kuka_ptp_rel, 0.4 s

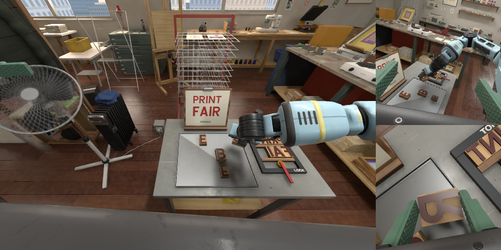R joints 113 38 -119 115 -126 74 109, 501 -218 92, 49 -21 -84, -38 -93 1, 58. L joints 37 46 41 132 -54 83 -7, 275 291 456, 36 -93 -7, -93 -36 -1, 110. Torso joints 497. Base. Camera 123 5 543, 71 4 -71, 6 -100 0

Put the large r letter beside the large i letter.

R: PTP_REL {A1 -0.29, A2 -0.08, A3 0.17, A4 -2.62, A5 4.33, A6 6.61, A7 11.30}
R: GRIP(49.1)
L: PTP_REL {A1 0.14, A2 0.11, A3 -0.01, A4 0.01, A5 0.05, A6 -0.08, A7 0.07}
